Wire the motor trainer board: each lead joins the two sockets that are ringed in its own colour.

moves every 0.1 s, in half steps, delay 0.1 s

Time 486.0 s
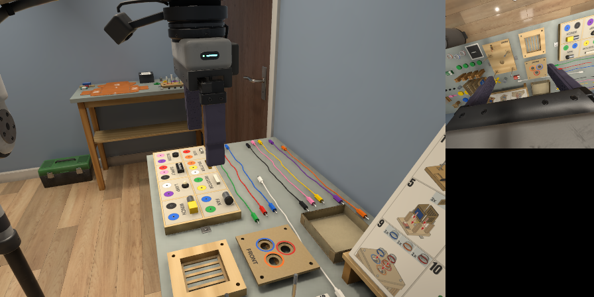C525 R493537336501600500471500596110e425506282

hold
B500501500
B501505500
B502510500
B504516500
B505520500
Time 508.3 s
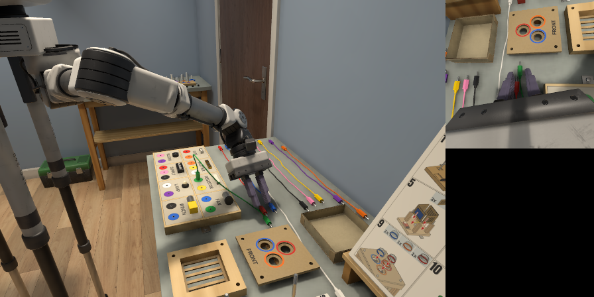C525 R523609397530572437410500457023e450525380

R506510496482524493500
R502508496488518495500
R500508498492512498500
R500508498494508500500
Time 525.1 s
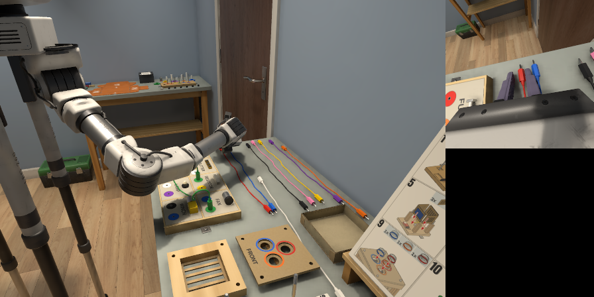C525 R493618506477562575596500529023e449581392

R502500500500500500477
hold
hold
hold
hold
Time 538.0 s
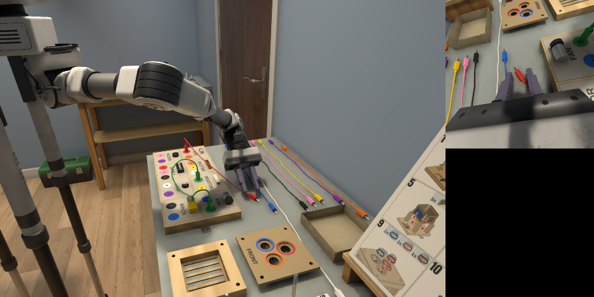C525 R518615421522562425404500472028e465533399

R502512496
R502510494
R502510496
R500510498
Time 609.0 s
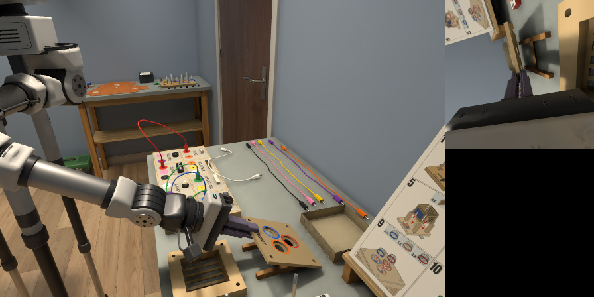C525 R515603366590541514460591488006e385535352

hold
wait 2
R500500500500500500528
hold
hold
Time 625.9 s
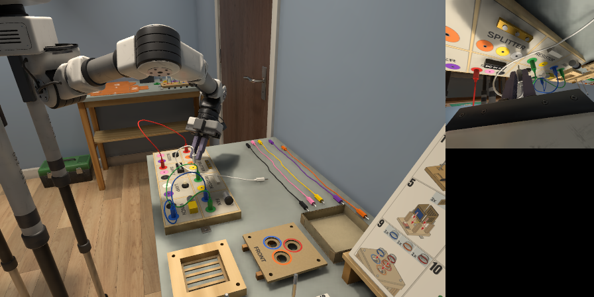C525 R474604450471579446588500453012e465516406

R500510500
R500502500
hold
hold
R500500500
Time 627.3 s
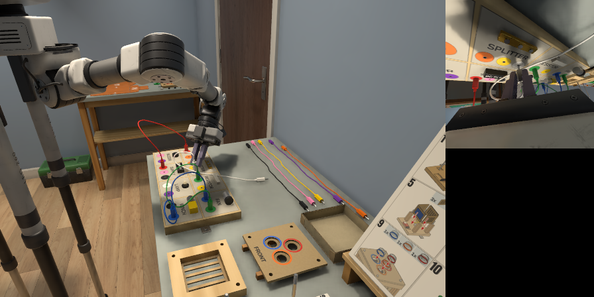C525 R474609450471579446588500453012e467520407

R498514498
R498514498
R498518498
R498522498
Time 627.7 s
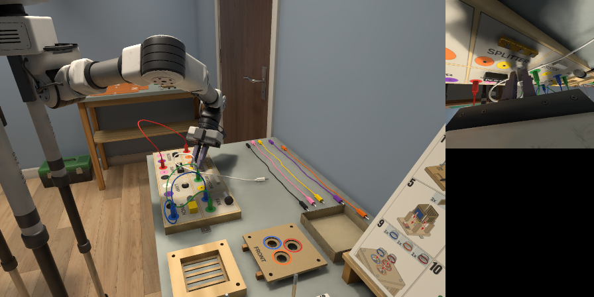C525 R474611450471579445588500453012e467521408

R498524498
R498522498
R500502500502500500500
hold
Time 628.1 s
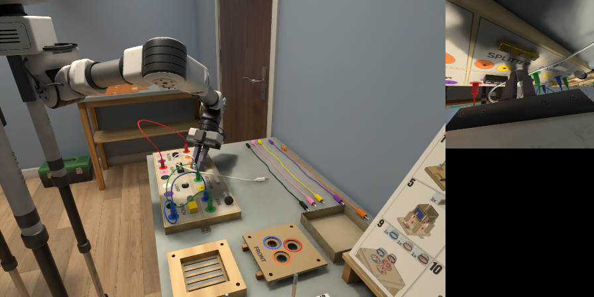C525 R474612450471578444588500453012e468522408

hold
hold
R500500500
hold
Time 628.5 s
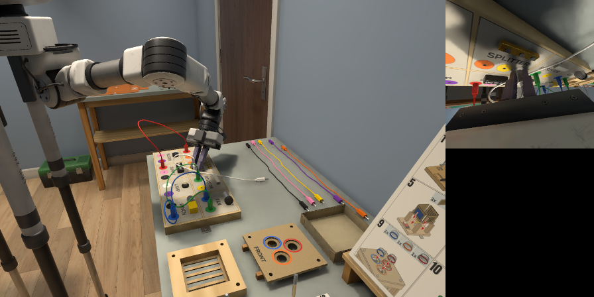C525 R474612450471578445588500453012e467522408

R500500498
R498502498
hold
hold
R500500500
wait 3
R500500500500500500511
hold
hold
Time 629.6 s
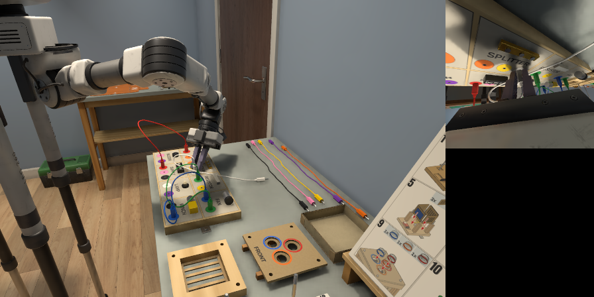C525 R474612450471579445588500453012e467522408

hold
hold
hold
R500496500
R502476502
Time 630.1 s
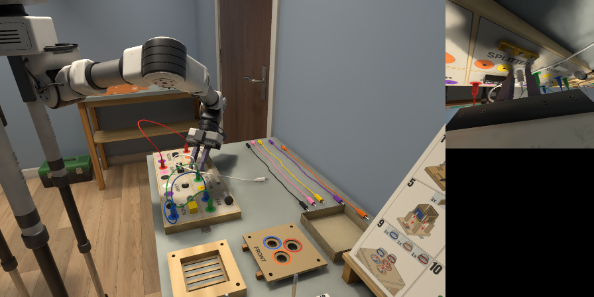C525 R474612450471579445588500453023e467521408

R504448506
R510420510
R515402511504502498500
R518402509514510491500
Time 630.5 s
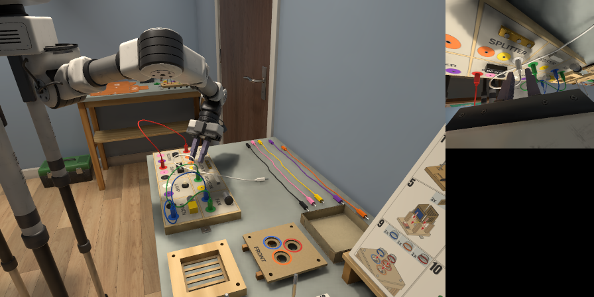C525 R475600452471579446588500453023e464512407

R520412507523518487500
R524426505527520483500e455472440
R528438505529520483500e461502434
R534452500527520481500e463510438
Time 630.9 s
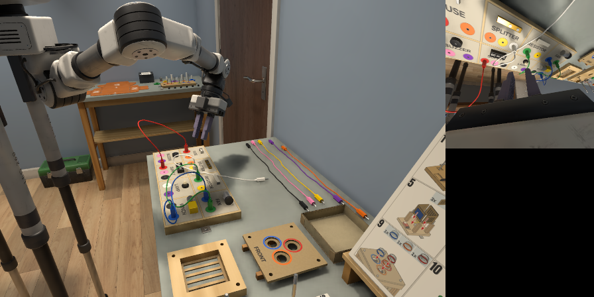C525 R479582453475589462582499443023e456506395

R538464498527520479500
R540476496525520479500
R542486494525520477500e470528449
R546498494525520477500e476550447
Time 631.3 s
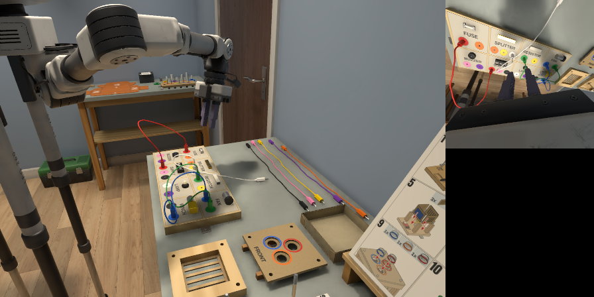C525 R487575453485597483573500432023e448508385

R548508492525520475500e474546451
R550518490523520475500e472534459
R550524490521520473500e472532463
R552534490521520473500
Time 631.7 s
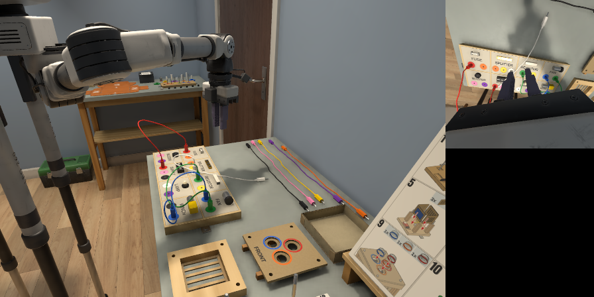C525 R497577451502600501563500422023e443517376

R551540488521520471500
R551546486519520471500
R547548488517520471500
R547550488517520469500
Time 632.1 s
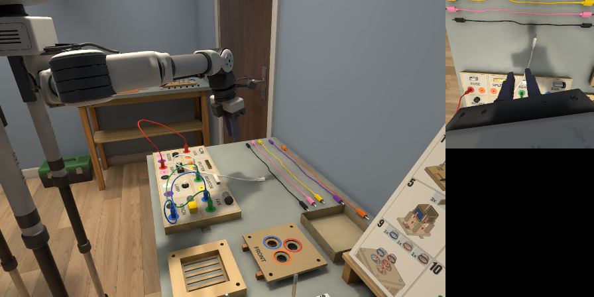C525 R508585448523597513551500414023e438526370

R545552488517520467500
R541554488515520467500
R536554488513520467500
R532550491513520467500
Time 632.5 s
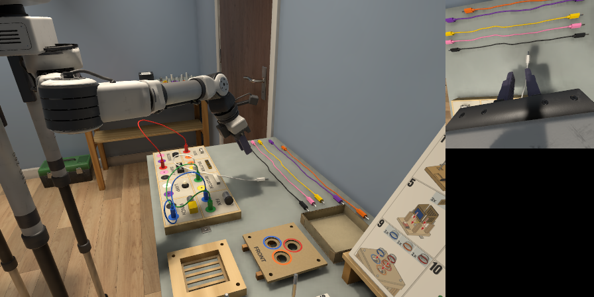C525 R517596445546587518538500407023e433537365

R528548491511518467500
R524546491509520468500
R520542493509520468500
R512534497507516472500
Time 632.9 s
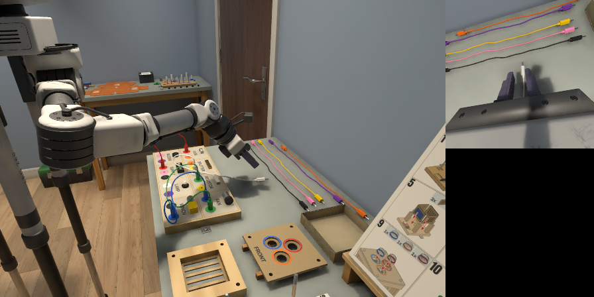C525 R522606443566573517524500403023e428555363

R508526498505512476500
R504522498503508484500
R502520498502506492500
R502514500
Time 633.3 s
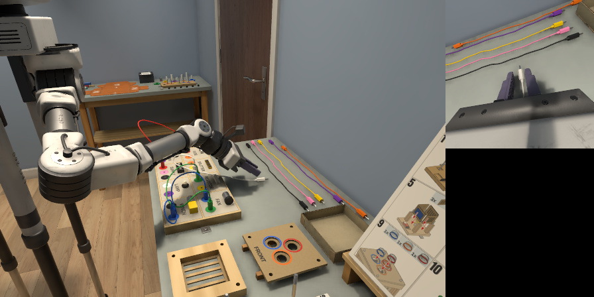C525 R524612443577562514517501401023e423568365

R502510500
hold
hold
hold
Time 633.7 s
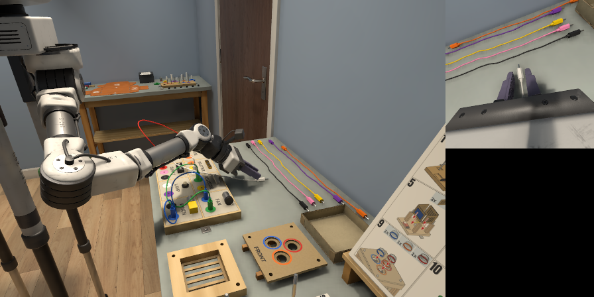C525 R524613443578562513516500401023e423569365

R502502500
R506504502
R508506504
R508508502
R506510502
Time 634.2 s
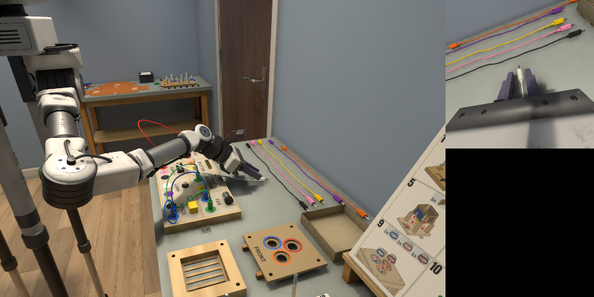C525 R525614443578562513516500401023e424570366

R506510502
R506510502
R504512500
R502512500
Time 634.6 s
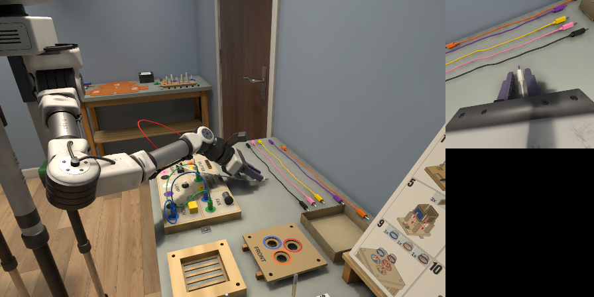C525 R527616443578562513516500401023e425571367

R502512500
R500510500
R500512500
R500500500
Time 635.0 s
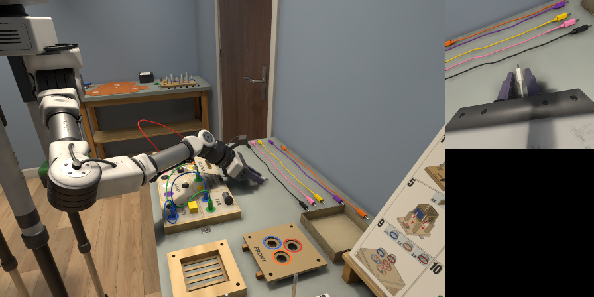C525 R527618443578561513516500401023e424573367

hold
hold
hold
hold
hold
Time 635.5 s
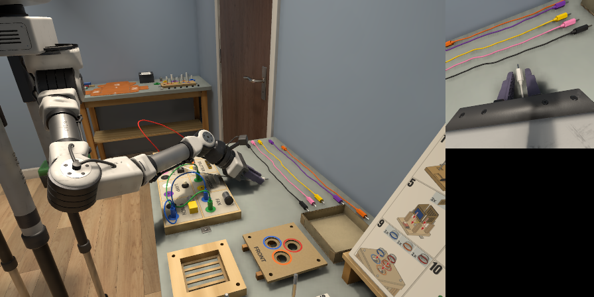C525 R527618443578562513516500401023e425572367

R500500500500500500477
hold
hold
hold
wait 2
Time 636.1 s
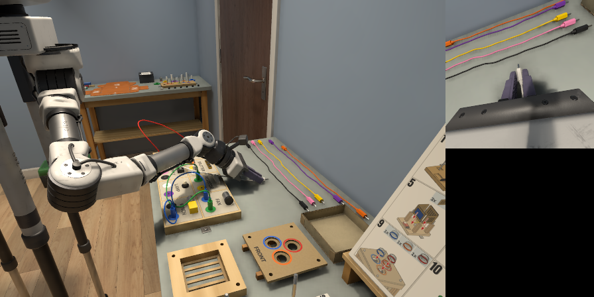C525 R527618443578562513516500401012e425572367

R500498500
R498480500
R496456498
R490434496498502510500
R482422495495506522500e534410488
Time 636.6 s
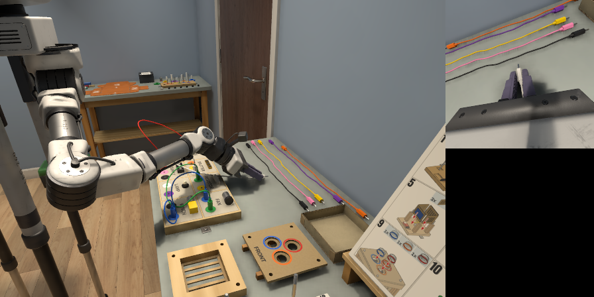C525 R526613443577562513516500401012e425567365

R472420495493508532500
R464424494496510538500
R453428490496510540500
R445432488496510538500
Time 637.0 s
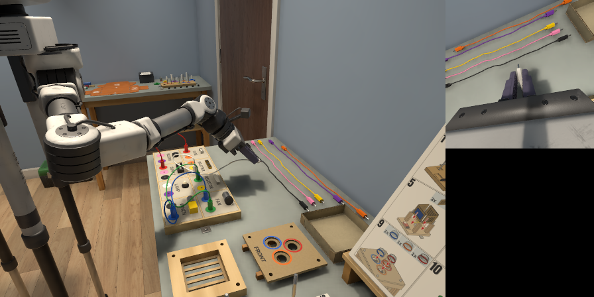C525 R520596442562578506510500400012e432547365

R435438487498510538500
R427442485498510540500
R421448484498510540500
R415456484500510540500
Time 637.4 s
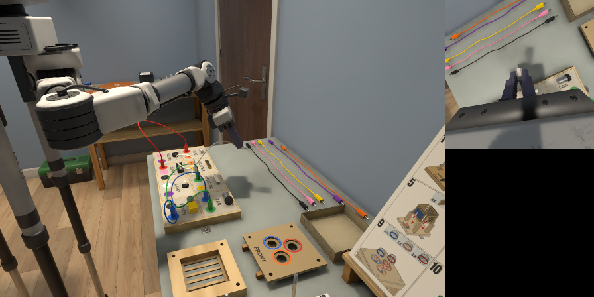C525 R506583440539592501503500400012e432535365

R411466482500510540500
R407474480500510540500
R407484480502510540500
R407494482502510540500
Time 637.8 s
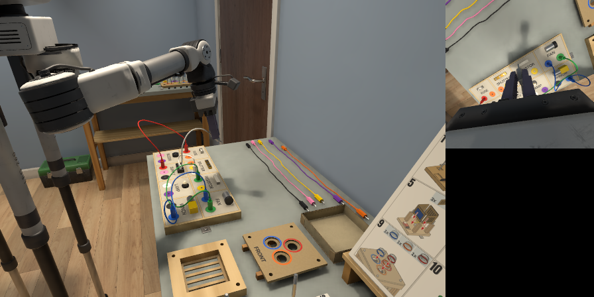C525 R487577436512599499496500400012e428529363

R413504482504512540500
R417512484504510540500e475494489
R423524484504510540500e474478491
R431534487504510538500e480488493
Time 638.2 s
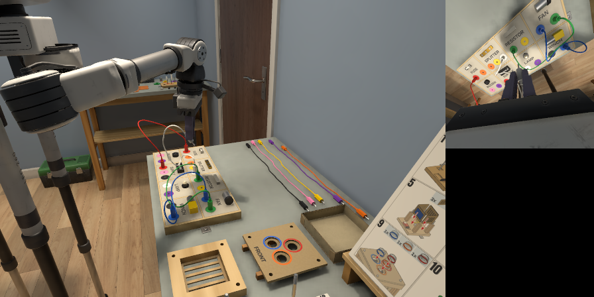C525 R469578433484599502489500401012e423527361

R441544489506510538500e490520492
R450552490506510538500
R462558494506510538500
R470564495506510538500e512536503
